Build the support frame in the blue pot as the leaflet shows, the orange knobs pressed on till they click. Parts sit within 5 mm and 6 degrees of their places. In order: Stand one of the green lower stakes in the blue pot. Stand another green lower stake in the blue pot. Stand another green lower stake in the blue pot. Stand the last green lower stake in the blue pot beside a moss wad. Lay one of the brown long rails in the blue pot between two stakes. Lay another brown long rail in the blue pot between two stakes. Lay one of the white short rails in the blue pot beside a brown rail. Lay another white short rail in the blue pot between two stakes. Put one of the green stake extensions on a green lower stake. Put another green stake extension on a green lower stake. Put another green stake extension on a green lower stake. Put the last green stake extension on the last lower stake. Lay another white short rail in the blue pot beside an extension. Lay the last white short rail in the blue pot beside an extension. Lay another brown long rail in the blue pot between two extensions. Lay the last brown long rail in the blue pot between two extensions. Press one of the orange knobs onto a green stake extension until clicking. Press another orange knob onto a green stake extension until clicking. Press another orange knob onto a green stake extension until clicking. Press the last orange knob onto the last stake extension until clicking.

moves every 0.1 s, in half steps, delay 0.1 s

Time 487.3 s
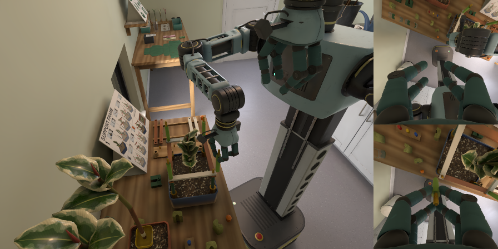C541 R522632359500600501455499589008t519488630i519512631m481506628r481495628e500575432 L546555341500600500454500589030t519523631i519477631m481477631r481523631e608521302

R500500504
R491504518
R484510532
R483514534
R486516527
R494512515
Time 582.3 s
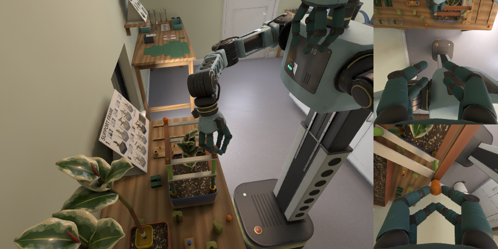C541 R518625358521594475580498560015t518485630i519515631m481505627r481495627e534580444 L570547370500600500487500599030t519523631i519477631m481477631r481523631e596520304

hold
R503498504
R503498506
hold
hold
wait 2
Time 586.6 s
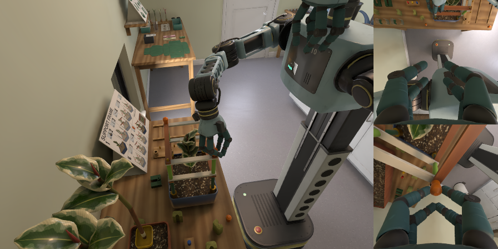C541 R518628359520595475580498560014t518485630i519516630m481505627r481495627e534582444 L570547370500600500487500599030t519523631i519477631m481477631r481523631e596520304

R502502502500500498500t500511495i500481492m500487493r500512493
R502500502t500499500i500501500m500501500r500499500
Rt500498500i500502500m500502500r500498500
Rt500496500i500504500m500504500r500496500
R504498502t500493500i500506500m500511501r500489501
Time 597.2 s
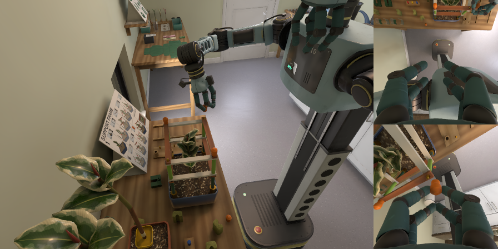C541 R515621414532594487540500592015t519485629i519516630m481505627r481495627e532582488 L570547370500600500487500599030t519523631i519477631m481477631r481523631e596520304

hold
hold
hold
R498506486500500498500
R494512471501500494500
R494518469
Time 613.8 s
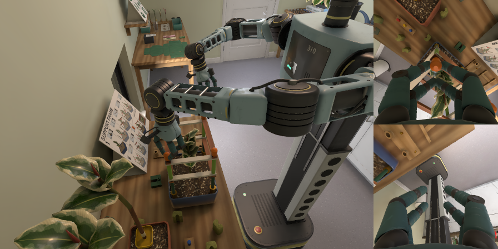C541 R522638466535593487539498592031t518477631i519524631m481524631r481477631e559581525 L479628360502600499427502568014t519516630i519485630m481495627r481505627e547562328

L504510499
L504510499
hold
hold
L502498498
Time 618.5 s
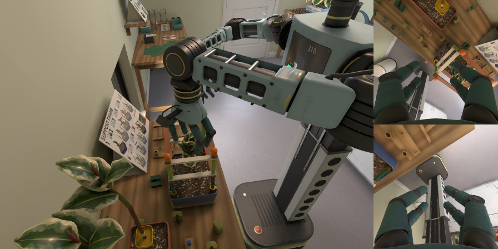C541 R522638466535593487539498592031t518477631i519524631m481524631r481477631e559581525 L498595341500600499427501568060t519538631i519462631m481462631r481538631e564549305

L525470481
hold
L509492495
hold
hold
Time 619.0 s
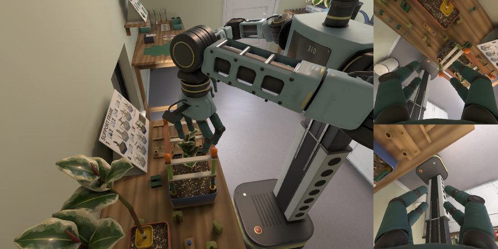C541 R522638466535593487539498592031t518477631i519524631m481524631r481477631e559581525 L502590338501600499427502568060t519538631i519462631m481462631r481538631e568548302

hold
hold
hold
hold
hold
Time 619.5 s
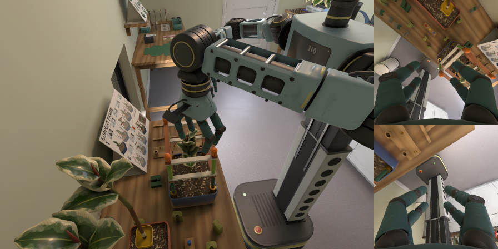C541 R522638466535593487539498592031t518477631i519524631m481524631r481477631e559581525 L502590338501600499427502568060t519538631i519462631m481462631r481538631e568548302

hold
hold
hold
hold
hold
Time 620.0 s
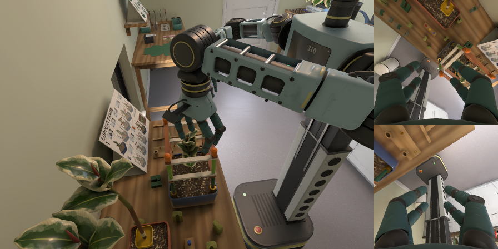C541 R522638466535593487539498592031t518477631i519524631m481524631r481477631e559581525 L502590338501600499427502568060t519538631i519462631m481462631r481538631e568548302

done
